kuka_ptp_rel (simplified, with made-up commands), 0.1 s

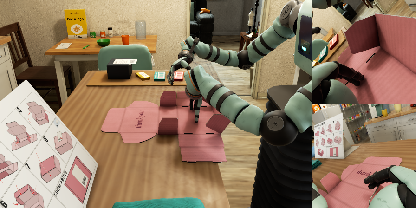R joints 27 35 -7 97 110 -80 51, 489 -143 973, -30 83 -46, 95 28 -12, 81, tips 13 -10 103, 18 89 104, 3 90 105. L joints 48 19 -40 88 91 -87 -11, 452 -31 873, 1 -3 -100, -1 100 -3, 81, tips 13 10 103, 18 -88 105, 4 -87 106. Torso joints 271. Base. Camera 565 925 1363, 3 -90 -42, -100 -2 -2

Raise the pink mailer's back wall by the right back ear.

R: PTP_REL {A1 -0.35, A2 -0.96, A3 0.17, A4 -0.25, A5 -1.57, A6 2.30, A7 2.40}
L: PTP_REL {A1 -0.03, A2 0.04, A3 0.03, A4 0.05, A5 0.02, A6 -0.01, A7 -0.02}
